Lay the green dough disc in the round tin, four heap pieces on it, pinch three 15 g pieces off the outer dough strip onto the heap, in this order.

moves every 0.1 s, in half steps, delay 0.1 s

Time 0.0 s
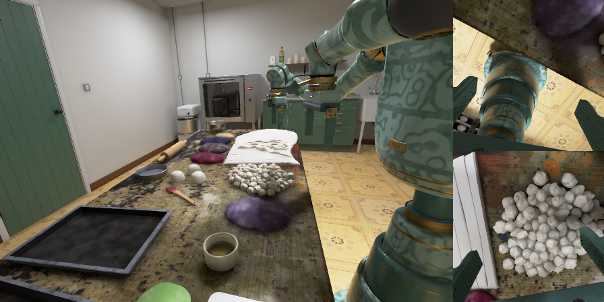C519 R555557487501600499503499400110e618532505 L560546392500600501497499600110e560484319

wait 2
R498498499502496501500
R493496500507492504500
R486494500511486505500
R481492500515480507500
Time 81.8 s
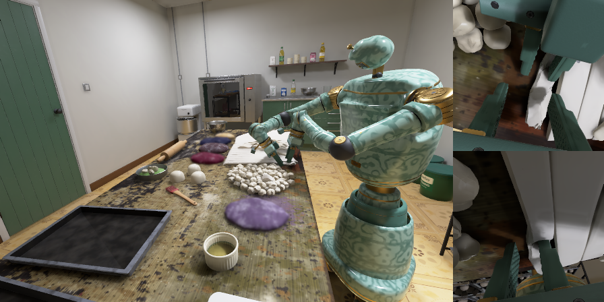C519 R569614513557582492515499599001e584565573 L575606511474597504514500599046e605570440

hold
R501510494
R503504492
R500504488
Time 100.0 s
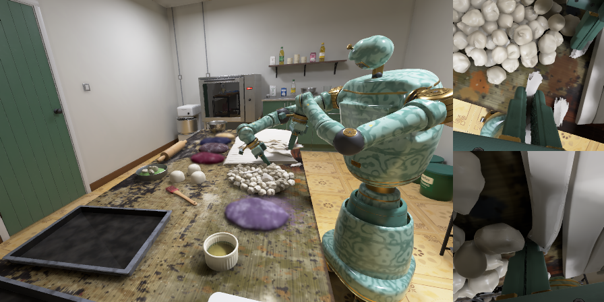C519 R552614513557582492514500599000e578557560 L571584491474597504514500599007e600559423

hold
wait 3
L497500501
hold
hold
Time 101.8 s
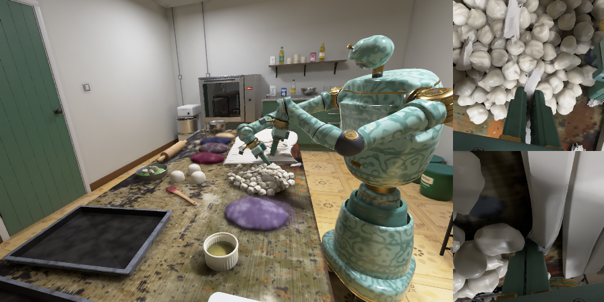C519 R552614513557582492514500599000e578557560 L543588480475597504514500599007e601560425

L465546488
L483552497
L491552499499500502519
L497534501
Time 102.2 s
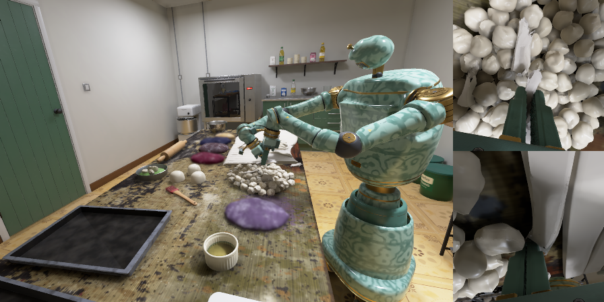C519 R552614513557582492514500599000e578557560 L536599477474597504514500599025e602564427

hold
hold
hold
hold
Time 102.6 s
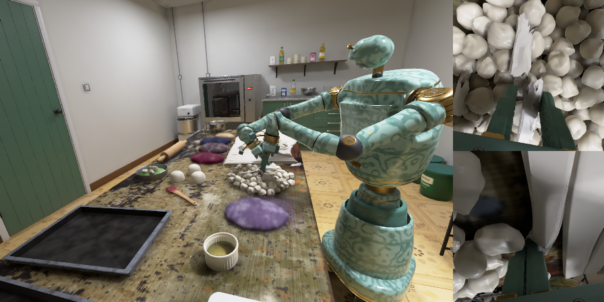C519 R552614513557582492514500599000e578557560 L536600477474597504514500599026e602565427

R500506500 L506464499
R500500500 L517426496500500500506
R502496501 L531412496
R502492501499500502518 L545412495500500500511
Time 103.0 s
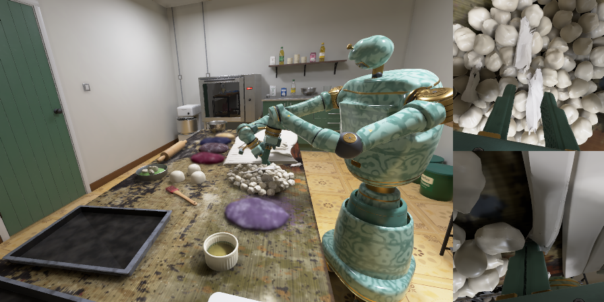C519 R552614513557582492514500599000e578557561 L540588477474596504514500599032e601561424

L556412493
R500494500 L559420492501500498500
R497478501 L539452494
R493458503502500501504 L515484498
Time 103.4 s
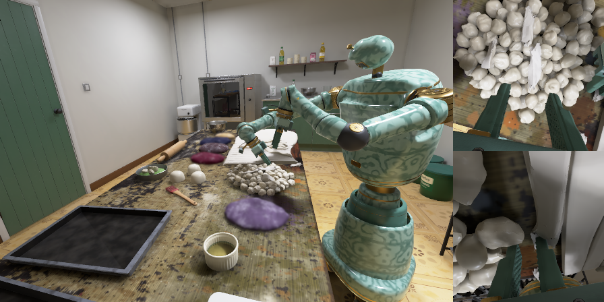C519 R552611513556582492514500599018e578555561 L551573475473596504514500599041e599551416

R491446506501500506500
R493440507502500515509
R494430513503500525500e505474545
R493424519506500532509
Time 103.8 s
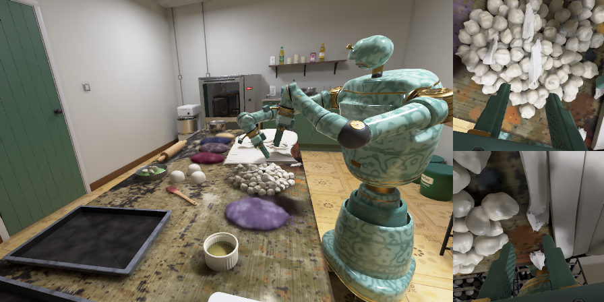C519 R550598515547588493514500599031e578549568 L551572475474597504514500599041e599551416

R492420521506500535500
R493424519505500534500
R495454511502500520500
R501484503501500506500
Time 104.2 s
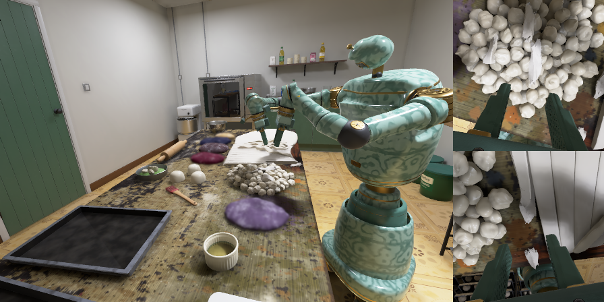C519 R548583518525597496514500599040e579542577 L551572475474597504514500599041e599551416

hold
hold
hold
hold
L502498501
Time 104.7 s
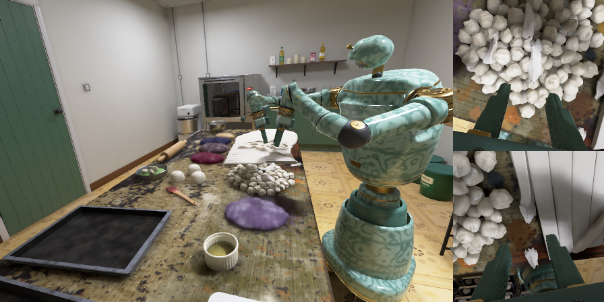C519 R548583518525597497514500599040e579541576 L551573475474597504514500599041e599551416

L502496501
hold
hold
hold
hold
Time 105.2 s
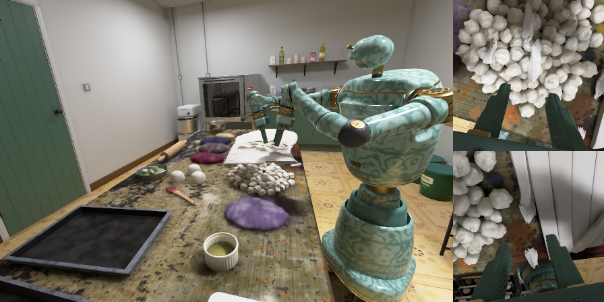C519 R548583518525597497514500599040e579541576 L551572475474597504514500599041e599550416

hold
hold
hold
hold
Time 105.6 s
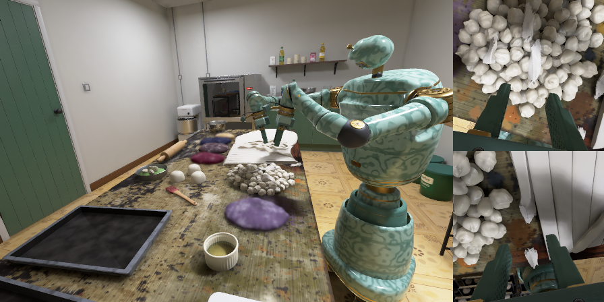C519 R548583518525597497514500599040e579541576 L551572475474597504514500599041e599550416

hold
hold
hold
hold
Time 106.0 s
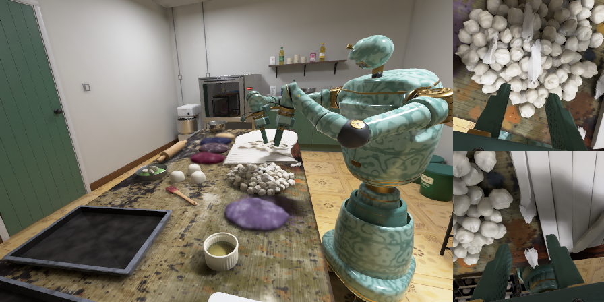C519 R548583518525597497514500599040e579541576 L551572475474597504514500599041e599550416

done
